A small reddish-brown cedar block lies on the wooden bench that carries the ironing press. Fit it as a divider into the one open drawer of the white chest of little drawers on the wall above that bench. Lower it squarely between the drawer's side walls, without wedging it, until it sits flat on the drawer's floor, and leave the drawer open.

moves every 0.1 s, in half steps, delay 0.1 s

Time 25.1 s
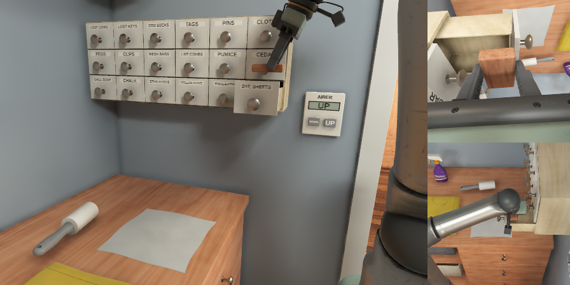C513 R536496428464591519468507406044e560469330

R486538527502500499500
R489544528
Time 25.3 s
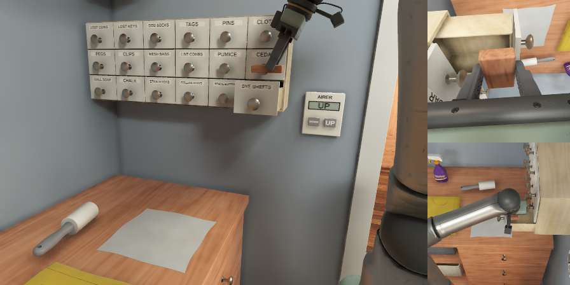C513 R535498429464591519468507406044e561468331

R494542520
R497540514500500500500
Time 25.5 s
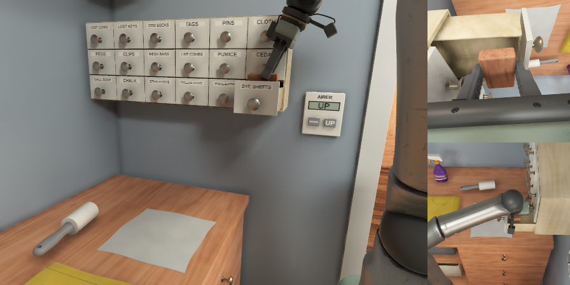C513 R534503432464591519468507406044e561468333

R499538510
R500534507498500501500
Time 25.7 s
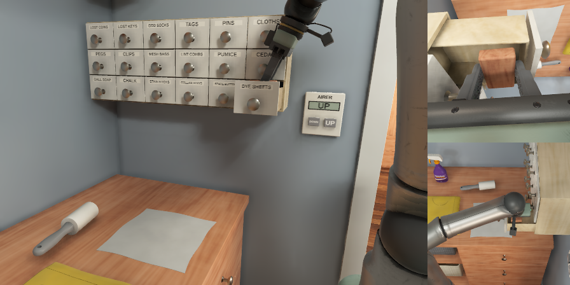C513 R533507434464591519468507406044e561468334

R500532507497500502500
R500530507494500501500
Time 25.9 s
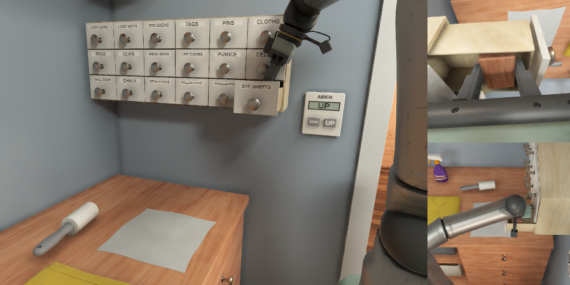C513 R533511435464591518468506405044e562468335

R500526504494500501500
R501522502494500501500
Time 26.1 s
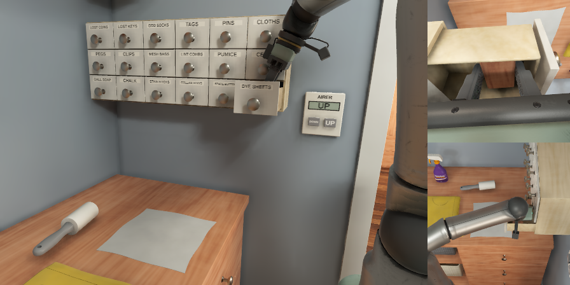C513 R533515436463592516468504405044e563467336

R500520500
R500518500498500501500
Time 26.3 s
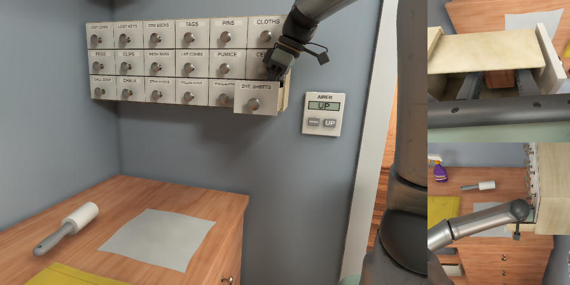C513 R533517436463592514468502405044e564467338

R500516500498500501500
R500510500
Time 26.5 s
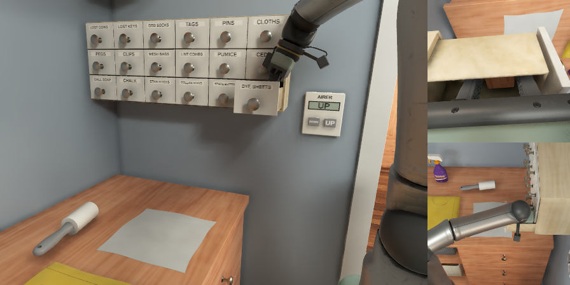C513 R533519436462592513468501405044e564467338

hold
hold
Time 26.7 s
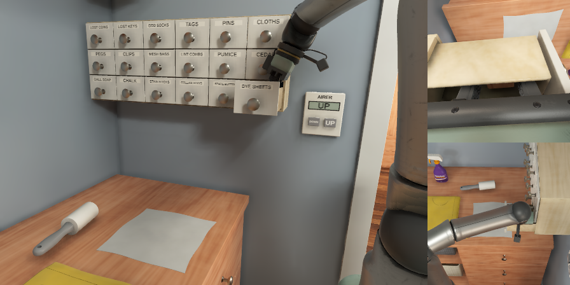C513 R533521436462592513468500405044e565467338

R498502501500500500510
R498502501500500500505
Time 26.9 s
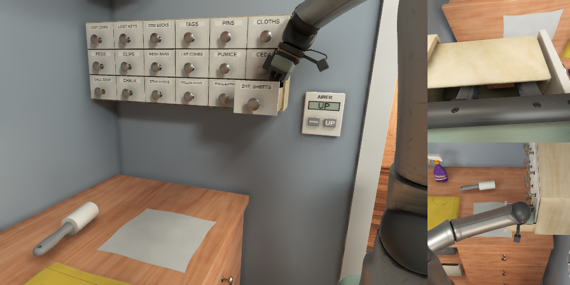C513 R533521436462592513468500405044e565467338

R500500500
hold
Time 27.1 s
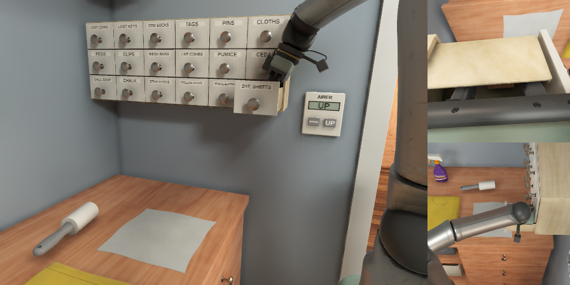C513 R533521436462592513468500405053e565467338

R505488497
R511470495e504500495
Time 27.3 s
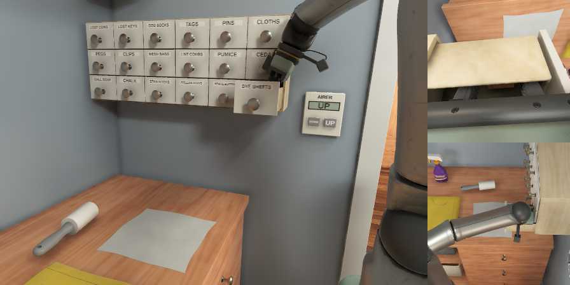C513 R533521436462592513468500405049e565467338

R519454493
R524446492
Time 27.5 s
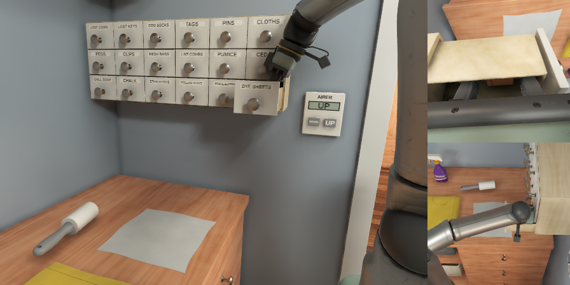C513 R534518436462592513468500405049e565467338

R523438488e480506494
R523430476e474508488
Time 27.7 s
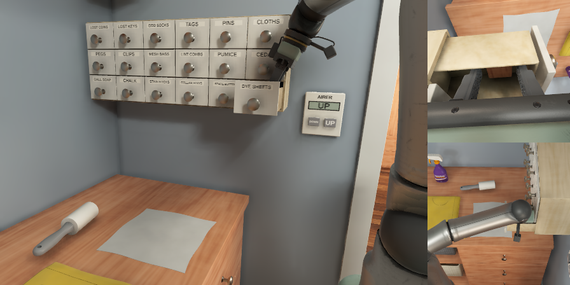C513 R537511435462592513468500405049e564467337

R519428458499500498531
R512430436
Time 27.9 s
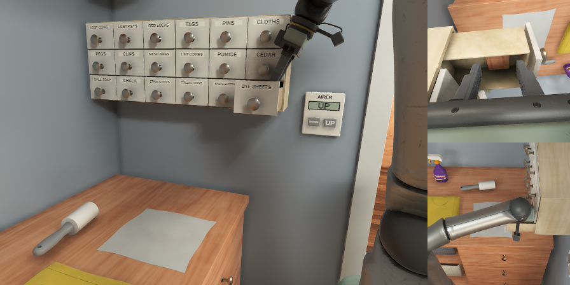C513 R540504432462592513468500405049e561468336

R506440433
R502452442
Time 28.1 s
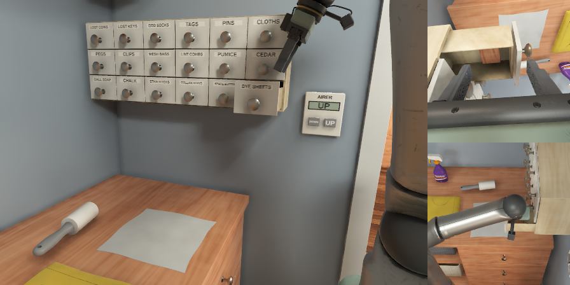C513 R541496426463592513468500405080e558469331

R501470464
R500488486
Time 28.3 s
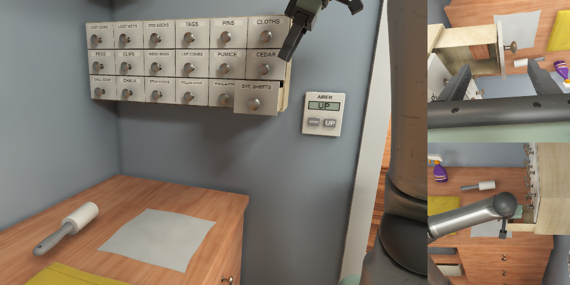C513 R541490419463592513468501405080e556471328

hold
hold
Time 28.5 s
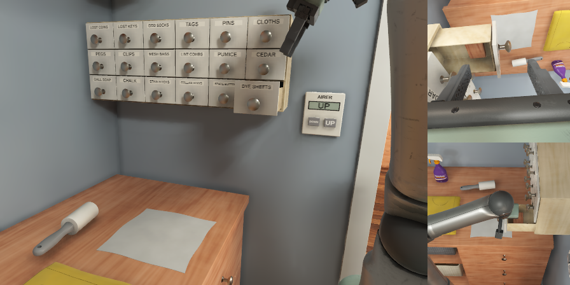C513 R541489417463592513468500405080e555471327

hold
hold
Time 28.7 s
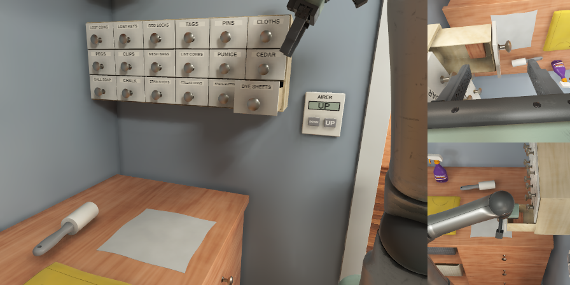C513 R541489417463592513468500405080e555471327

hold
hold
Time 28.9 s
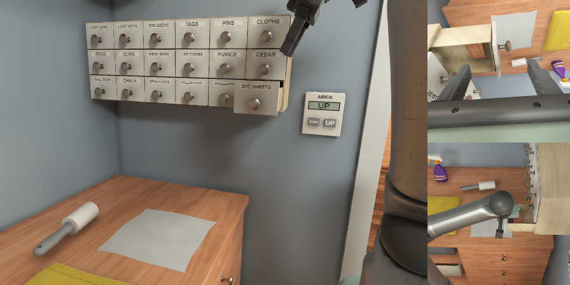C513 R541489417463592513468500405080e555471327

hold
hold
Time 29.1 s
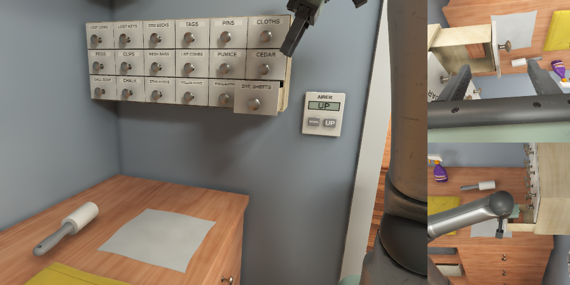C513 R541489417463592513468500405080e555471327

hold
hold
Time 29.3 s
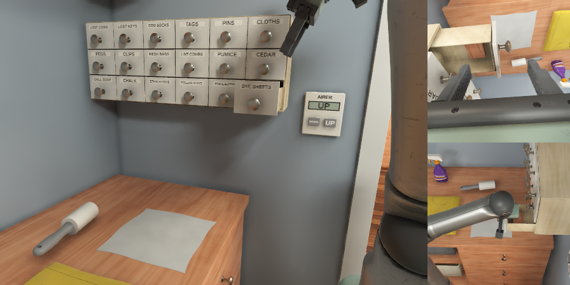C513 R541489417463592513468500405080e555471327

done
